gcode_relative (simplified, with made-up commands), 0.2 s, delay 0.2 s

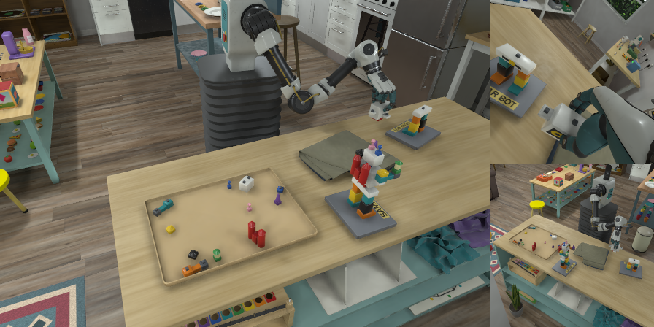R 456 -434 172, 2 1 -100, 42 -91 0, 38, tips 15 20 124, 24 73 125, 6 73 125, -10 42 56, -22 42 51. Base. Camera -340 -1500 833, 17 77 -62, 97 -22 -1

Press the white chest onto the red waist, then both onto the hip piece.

G91 G1 X41.0 Y-9.0 Z10.6 A0.4 B0.2 C-1.5 S23.0
